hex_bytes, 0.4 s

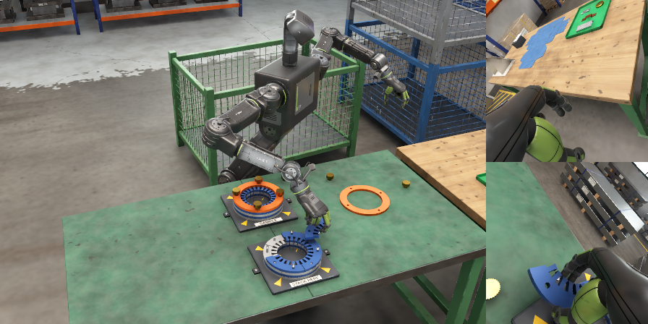R 247 1125 1372, 1 100 0, 76 -1 -65, 43, tips 14 16 124, 24 73 126, 6 74 125, -10 43 56, -22 42 51. L 726 1048 2197, 1 100 1, -91 1 43, 58, tips 15 -10 124, 24 -84 126, 7 -83 125, -10 -40 66, -21 -40 59. Base. Camera 1217, -1 53 85, 100 1 0

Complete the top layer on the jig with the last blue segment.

3F959C76D80581662EB43800800800800800800800800800800800800800800800800800800800800800642800800800800800800800800800800800800800800800800800800
